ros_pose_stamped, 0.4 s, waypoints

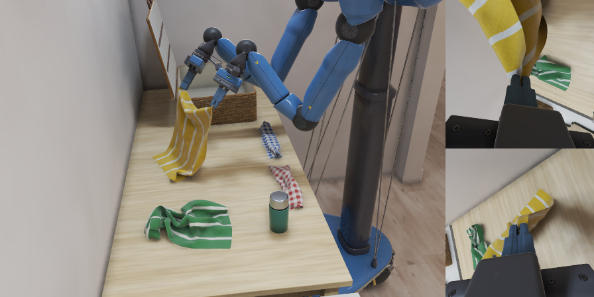R 599 -160 295, 60 29 -75, -17 -87 -47, 3. L 501 41 295, 60 30 -74, -78 41 -46, 3. Base. Camera 615 1393 926, -8 -85 -52, -99 13 -6
right_pose: {position: {x: 0.5986, y: -0.1601, z: 0.2950}, orientation: {x: -0.922, y: 0.159, z: -0.288, w: 0.206}}
right_gripper: {position: 0.0029}
left_pose: {position: {x: 0.5015, y: 0.0413, z: 0.2948}, orientation: {x: -0.538, y: 0.763, z: -0.055, w: 0.354}}
left_gripper: {position: 0.0030}
base: {forward: 0.0000, left: 0.0000, turn_left: 0.000}

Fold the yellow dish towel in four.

right_pose: {position: {x: 0.5987, y: -0.1600, z: 0.2948}, orientation: {x: -0.922, y: 0.158, z: -0.287, w: 0.206}}
right_gripper: {position: 0.0042}
left_pose: {position: {x: 0.5016, y: 0.0415, z: 0.2946}, orientation: {x: -0.538, y: 0.763, z: -0.055, w: 0.354}}
left_gripper: {position: 0.0055}
base: {forward: 0.0001, left: 0.0000, turn_left: 0.000}
